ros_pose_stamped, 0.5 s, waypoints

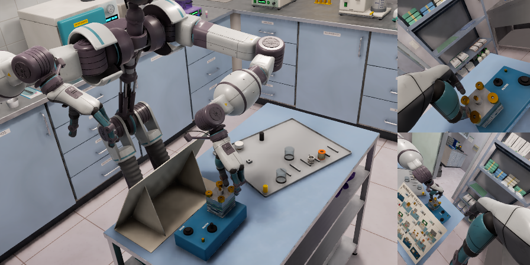R 447 -498 465, -1 1 -100, 94 35 0, 119, tips 21 -14 152, 30 130 154, 6 130 155. L 671 -155 155, 3 0 -100, -98 19 -3, 21, tips 20 -30 153, 24 -88 156, 9 -54 93. Base. Camera 1389 -998 1075, -60 60 -53, 74 67 -8
right_pose: {position: {x: 0.4471, y: -0.4979, z: 0.4651}, orientation: {x: -0.570, y: -0.822, z: -0.001, w: 0.005}}
right_gripper: {position: 0.1190}
right_thumb: {thumb_x: 0.0213, thumb_y: -0.0136, thumb_z: 0.1519}
right_index: {index_x: 0.0299, index_y: 0.1296, index_z: 0.1536}
right_middle: {middle_x: 0.0058, middle_y: 0.1303, middle_z: 0.1545}
left_pose: {position: {x: 0.6708, y: -0.1548, z: 0.1553}, orientation: {x: -0.637, y: 0.771, z: -0.010, w: 0.011}}
left_gripper: {position: 0.0212}
left_thumb: {thumb_x: 0.0202, thumb_y: -0.0295, thumb_z: 0.1530}
left_index: {index_x: 0.0243, index_y: -0.0882, index_z: 0.1558}
left_middle: {middle_x: 0.0086, middle_y: -0.0540, middle_z: 0.0929}
base: {forward: 0.0000, left: 0.0000, turn_left: 0.000}

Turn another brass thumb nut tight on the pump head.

right_pose: {position: {x: 0.4472, y: -0.4989, z: 0.4647}, orientation: {x: -0.570, y: -0.821, z: -0.002, w: 0.005}}
right_thumb: {thumb_x: 0.0212, thumb_y: -0.0135, thumb_z: 0.1519}
right_index: {index_x: 0.0300, index_y: 0.1295, index_z: 0.1536}
right_middle: {middle_x: 0.0057, middle_y: 0.1302, middle_z: 0.1545}
left_pose: {position: {x: 0.6707, y: -0.1561, z: 0.1815}, orientation: {x: -0.635, y: 0.772, z: -0.011, w: 0.012}}
left_gripper: {position: 0.0163}
left_thumb: {thumb_x: 0.0207, thumb_y: -0.0324, thumb_z: 0.1530}
left_index: {index_x: 0.0235, index_y: -0.0838, index_z: 0.1554}
left_middle: {middle_x: 0.0086, middle_y: -0.0542, middle_z: 0.0927}
base: {forward: -0.0002, left: -0.0001, turn_left: 0.000}
